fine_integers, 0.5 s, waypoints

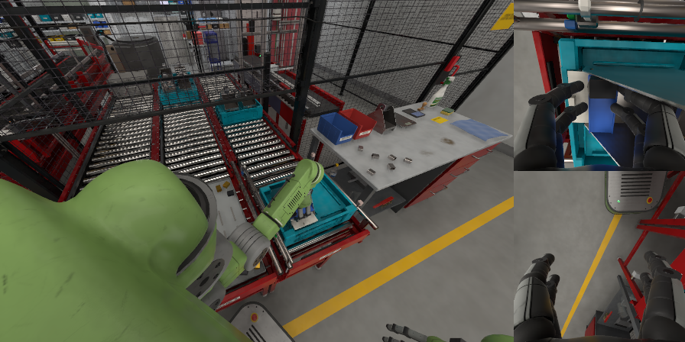R 354 -292 171, 0 0 -100, 0 100 0, 126, tips 18 -74 147, 18 74 147, -18 74 147, -18 -74 147. L 505 204 176, -2 1 -100, 41 91 0, 46, tips 18 31 146, 18 -30 147, -18 -26 146, -18 26 146. Base. Head 43 46. Camera 92 55 850, 51 48 -72, 68 -73 0
35445,-29205,17060,0,-31400,-15,12610,1842,-7383,14667,1842,7365,14673,-1842,7365,14673,-1842,-7365,14673,50538,20399,17609,-6624,-30502,-93,4587,1838,3147,14622,1842,-3040,14652,-1842,-2564,14560,-1842,2588,14556,0,0,0,7503,7990

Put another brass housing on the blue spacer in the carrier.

35442,-29197,17065,0,-31403,-6,12610,1842,-7381,14669,1842,7362,14675,-1842,7362,14675,-1842,-7362,14675,50448,19911,20261,-6554,-30516,-101,4803,1838,3229,14622,1842,-3156,14646,-1842,-3147,14644,-1842,3155,14666,5,9,0,7501,7990
